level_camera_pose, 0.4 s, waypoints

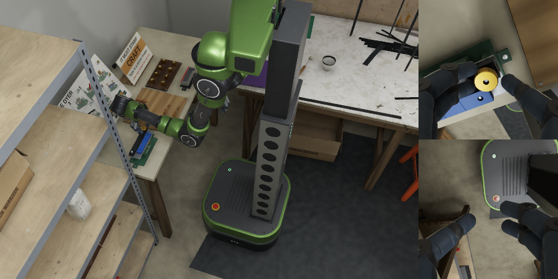R -15 1466 1243, 0 100 0, 95 0 -32, 27, tips 0 -22 146, 12 21 147, -12 22 146. L -377 1494 1157, 1 100 0, 76 -1 65, 27, tips 0 23 145, 12 -21 146, -12 -21 147. Base. Camera 2369, -3 81 58, 100 4 0
R496867561500600500595500468027t500500500i500500500m500500500 L406874539501600500576499565027t500500500i500500500m500500500 B500500500

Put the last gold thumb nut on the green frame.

R496867561501600500595499468026t500501499 L406872539499600501575500567030t500501500i500498500m500497500
